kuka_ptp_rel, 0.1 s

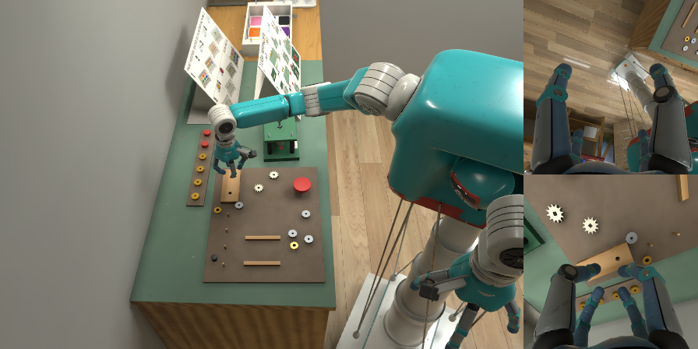R joints -31 39 46 94 50 -97 3, 92 -684 135, 0 0 -100, 74 -67 0, 37, tips 0 -28 123, 23 0 123, 0 23 123, -23 0 123. L joints 106 25 -65 79 -74 102 -11, 418 -7 507, 0 0 -100, 0 -100 0, 126, tips 0 73 123, 73 0 123, 0 -73 123, -73 0 123. Torso joints 664. Base. Camera 782 -120 1165, -53 -35 -77, -48 87 -6

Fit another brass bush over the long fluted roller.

R: PTP_REL {A1 3.14, A2 1.00, A3 -2.46, A4 -3.11, A5 -0.78, A6 1.05, A7 -0.68}
R: GRIP(29.3)
R: SET_thumb({thumb_x 0.0, thumb_y 2.9, thumb_z -2.2})
R: SET_index({index_x -5.1, index_y 0.0, index_z -2.7})
R: SET_middle({middle_x 0.0, middle_y -5.7, middle_z -2.8})
R: SET_ring({ring_x 5.1, ring_y 0.0, ring_z -2.7})
